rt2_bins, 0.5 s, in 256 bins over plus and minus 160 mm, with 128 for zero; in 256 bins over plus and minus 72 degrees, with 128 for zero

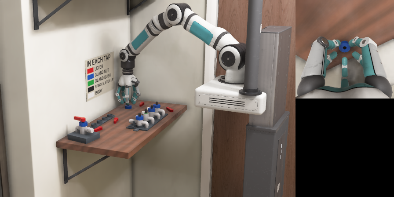R 691 -154 40, 0 0 -100, 99 10 0, 47, tips 0 -31 147, 30 -10 147, 18 25 146, -19 25 146, -30 -9 147. Base. Camera -485 1873 666, 45 -86 -25, -89 -46 0

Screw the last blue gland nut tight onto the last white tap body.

0 128 128 112 128 128 128 180 128 128 128 128 128 128 128 128 128 128 128 128 128 128 128 128 128 128
